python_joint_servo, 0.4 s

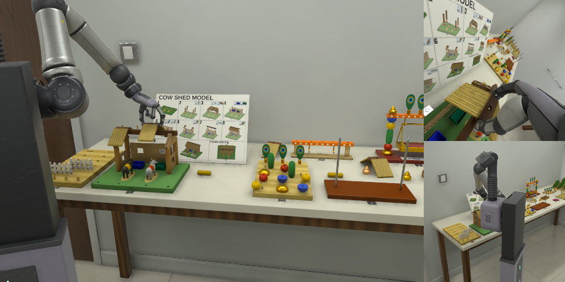R joints 155 -10 -38 133 -28 -30 108, 283 -392 973, 0 1 -100, -43 -90 -1, 52, tips 13 7 105, 20 71 105, 6 71 105, -9 35 49. Torso joints 750. Base. Camera -932 -323 1296, 92 -22 -32, -24 -97 -3
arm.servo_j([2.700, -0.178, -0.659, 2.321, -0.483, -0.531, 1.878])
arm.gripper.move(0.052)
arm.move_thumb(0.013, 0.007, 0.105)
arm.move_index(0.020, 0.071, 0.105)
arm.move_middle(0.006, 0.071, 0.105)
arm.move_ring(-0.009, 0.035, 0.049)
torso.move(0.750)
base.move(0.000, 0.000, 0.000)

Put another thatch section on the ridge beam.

arm.servo_j([2.687, -0.191, -0.671, 2.340, -0.476, -0.478, 1.908])
arm.gripper.move(0.037)
arm.move_thumb(0.013, 0.014, 0.105)
arm.move_index(0.020, 0.067, 0.105)
arm.move_middle(0.006, 0.069, 0.105)
